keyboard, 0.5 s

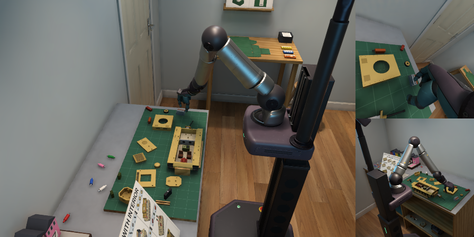R 34 906 1382, -1 100 -1, -55 0 83, 26, tips 15 19 124, 15 75 125, 6 43 74, -10 40 66, -21 39 60. Base. Camera 1010, 0 58 82, 100 0 0

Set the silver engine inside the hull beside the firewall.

> a2 f4 w33 e20 x1
